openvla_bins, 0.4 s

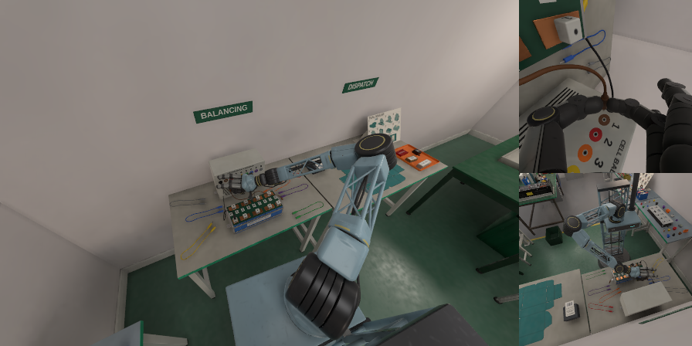R -175 94 1018, -90 27 34, -43 -50 -76, 4, tips 0 -16 158, 30 92 177, 0 12 160, -30 92 177. Camera 954, 0 -71 -71

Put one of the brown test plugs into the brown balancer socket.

118 114 140 128 128 128 0 128 128 128 128 129 128 128 128 128 128 129 127
